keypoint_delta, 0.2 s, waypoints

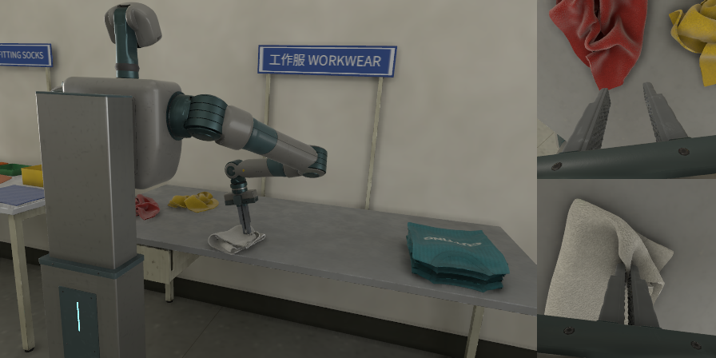R -63 541 1426, 21 98 -6, 94 -22 -28, 5. L -514 403 1673, 0 100 0, 78 0 62, 46. Base. Camera 1375, 1 22 98, 100 -5 0

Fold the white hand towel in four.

R507491498494500503486504508 L500500500 B500500500
